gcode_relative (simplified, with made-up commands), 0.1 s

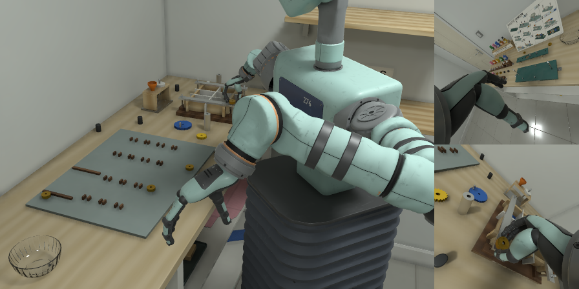R -80 -689 90, 1 6 -100, 59 -81 -4, 28, tips 12 18 104, 20 60 105, 4 59 105. L 483 316 361, 0 0 -100, -100 0 0, 81, tips 13 10 103, 18 -89 104, 3 -90 105. Base. Camera 706 856 828, -37 -80 -48, -91 41 2

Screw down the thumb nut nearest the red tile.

T1 G91 G1 X0.0 Y-0.9 Z0.0 A-0.6 B-0.8 C11.0 S29.3
T1 M100 (middle) 1.0 -0.3 -0.4
T2 G91 G1 X-0.4 Y-0.1 Z0.2
